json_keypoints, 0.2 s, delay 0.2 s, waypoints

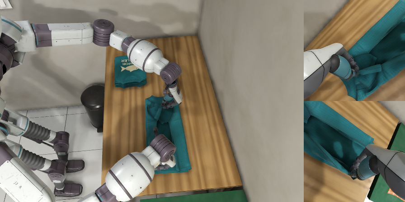R 700 -265 42, -58 0 -81, 81 -1 -58, 0, tips 22 49 154, 30 65 156, 9 62 155. L 788 80 57, -54 11 -84, -82 17 55, 0, tips 21 -49 154, 31 -63 155, 6 -62 154. Base. Camera 684 -688 1181, 2 58 -81, 100 -9 -3
{"right": {"points": [769.9, -265.6, 139.7, 691.9, -265.2, 47.9, 708.2, -265.4, 36.3], "thumb": [21.8, 48.7, 154.2], "index": [30.1, 65.4, 155.5], "middle": [9.5, 62.1, 154.9]}, "left": {"points": [853.1, 66.7, 156.8, 780.3, 81.2, 62.1, 796.6, 77.9, 51.1], "thumb": [20.9, -48.5, 153.6], "index": [30.8, -63.3, 155.1], "middle": [5.8, -62.2, 154.2]}, "base": [0.0, 0.0, 0.000]}

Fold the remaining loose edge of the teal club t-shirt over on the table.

{"right": {"points": [770.3, -265.6, 140.0, 692.0, -265.4, 48.5, 708.3, -265.7, 36.8], "thumb": [26.4, 90.7, 133.6], "index": [28.3, 38.1, 142.4], "middle": [7.4, 48.1, 147.2]}, "left": {"points": [855.8, 65.7, 149.2, 782.4, 81.5, 55.1, 798.7, 78.0, 43.9], "thumb": [26.1, -87.7, 134.8], "index": [27.9, -37.2, 142.2], "middle": [6.6, -51.1, 147.6]}, "base": [0.7, -0.2, 0.000]}
